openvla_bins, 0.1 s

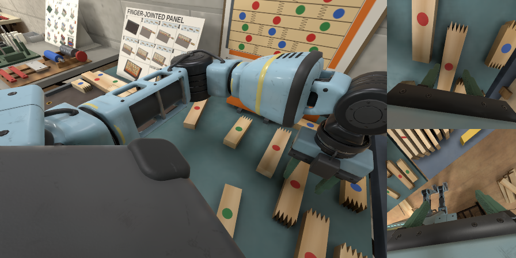R 308 233 -119, 0 72 69, 54 58 -61, 110. L 247 114 378, 0 73 69, 81 40 -42, 55. Base. Head 57 44. Camera 1243, 0 -72 -69

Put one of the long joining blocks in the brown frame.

128 128 128 128 128 128 255 128 133 133 128 128 128 127 128 128 128 128 128
